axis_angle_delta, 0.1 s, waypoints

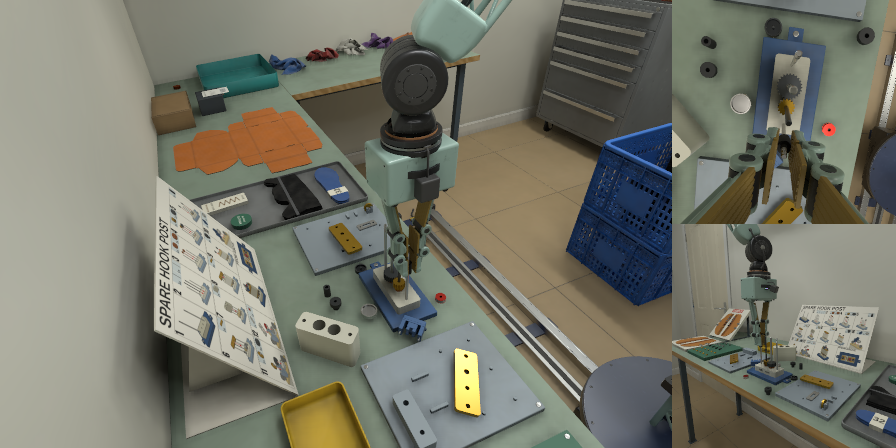R 721 -294 130, -1 1 -100, -100 0 1, 13. Base. Camera 998 182 647, -23 -76 -61, -93 35 -8

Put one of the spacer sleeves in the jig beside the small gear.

position: 0.1 -0.1 -1.7; rotation: -0.56 -0.83 -0.05 0.5; gripper: 0.9
base: 0.0 0.0 0.0
